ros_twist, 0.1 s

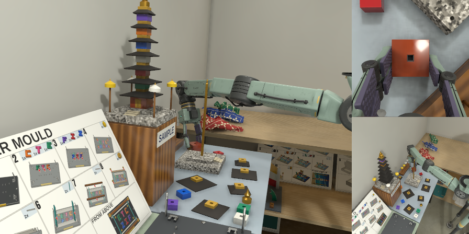R 812 -178 33, -34 25 -91, 59 81 0, 49. Base. Camera 300 1048 427, 43 -88 -21, -89 -45 5

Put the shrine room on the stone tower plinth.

twist: {linear: {x: -0.005, y: -0.005, z: 0.045}, angular: {x: 0.00, y: 0.00, z: 0.00}}
gripper: {position: 0.040}
cmd_vel: {linear: {x: 0.000, y: 0.000}, angular: {z: 0.00}}
